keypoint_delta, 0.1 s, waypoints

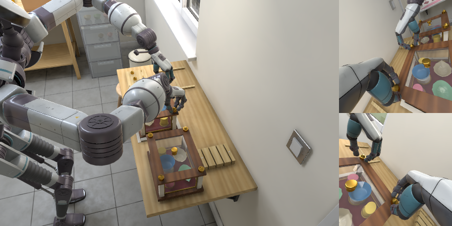R 32 897 963, 1 100 -1, 77 0 64, 20, tips 20 37 153, 33 78 154, 8 78 154. L -29 895 1186, -1 100 -1, -86 -1 51, 25, tips 22 -35 154, 34 -80 155, 9 -80 155. Base. Camera 1067, 1 70 72, 100 -1 0

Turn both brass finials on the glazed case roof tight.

R501500500506500489493500513t499500500i500500500m500500500 L500501500500499489502499518t500500500i500500500m500500500 B500500500
